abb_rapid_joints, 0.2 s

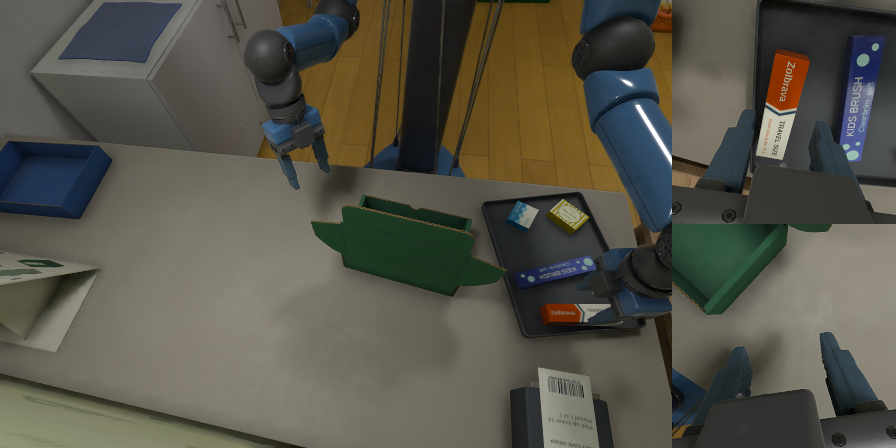R joints 4 3 115 14 -102 -50, 494 -191 168, 27 22 -94, 77 -64 8, 60. L joints 14 33 60 0 -93 -89, 610 347 91, 0 -1 -100, -97 -25 0, 48. Torso joints 757. Base. Camera 877 20 719, -45 -20 -87, -26 96 -9
T_ROB_R: MoveAbsJ [3.8,2.9,115.1,13.9,-102.1,-50.1], vmax, fine, tool0;
T_ROB_R: g_MoveTo 60.3;
T_ROB_L: MoveAbsJ [14.1,32.8,59.9,0.4,-92.7,-89.3], vmax, fine, tool0;
T_ROB_L: g_MoveTo 48.3;
Set_torso [757.2];
Set_base [0.0,0.0,0.0];

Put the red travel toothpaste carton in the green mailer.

T_ROB_R: MoveAbsJ [5.1,2.8,115.6,14.9,-102.6,-53.3], vmax, fine, tool0;
T_ROB_L: MoveAbsJ [14.3,33.7,55.6,-0.1,-89.3,-91.5], vmax, fine, tool0;
